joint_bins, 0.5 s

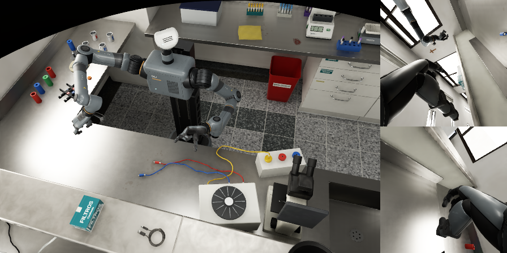R joints 116 86 -105 104 -109 86 -114, 555 -334 294, -10 -28 -96, 84 -54 7, 15, tips 17 24 108, 26 68 109, 6 44 75, -13 40 67. L joints -28 34 13 131 -53 32 25, 468 254 288, 100 -5 -2, 4 95 -31, 71, tips 17 13 122, 29 -105 124, 6 -44 81, -13 -39 74. Torso joints 743. Base. Camera 1135 611 1520, -52 -25 -82, -34 94 -7

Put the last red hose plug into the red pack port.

128 128 128 128 128 128 128 41 128 128 128 128 128 128 128 128 128 128 128 128 130 124 110 131 125 115 135 138 128 119 130 127 141 128 128 128 125 128 127 125 128 128 128 128
